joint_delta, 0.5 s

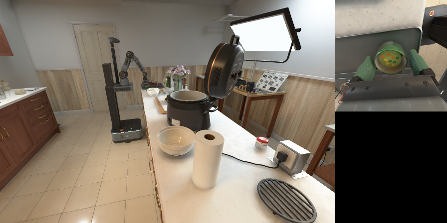R joints 18 19 131 -7 29 76, 381 -119 44, 0 -7 -100, -100 -3 0, 84. Torso joints 568. Base. Camera 204 -2320 545, 21 89 -40, 97 -24 -1

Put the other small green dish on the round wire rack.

R518505487571521420482 B500500500
